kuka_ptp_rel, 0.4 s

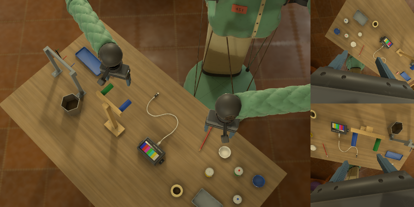R joints 144 95 -129 127 95 -104 47, 509 -547 429, 0 -1 -100, -22 -97 1, 84. L joints 107 18 -96 99 -79 84 -111, 720 -128 468, 8 -3 -100, -21 -98 2, 84. Torso joints 797. Camera 1173 -274 1787, -39 -7 -92, -8 100 -4

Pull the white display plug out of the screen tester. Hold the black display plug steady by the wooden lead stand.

R: PTP_REL {A1 -3.60, A2 3.37, A3 -3.78, A4 6.12, A5 -5.80, A6 4.62, A7 9.83}
R: GRIP(73.0)
L: PTP_REL {A1 -4.21, A2 -4.57, A3 -2.48, A4 1.06, A5 -6.64, A6 -5.47, A7 -0.17}
L: GRIP(73.8)
SET_torso({t1 1.3})
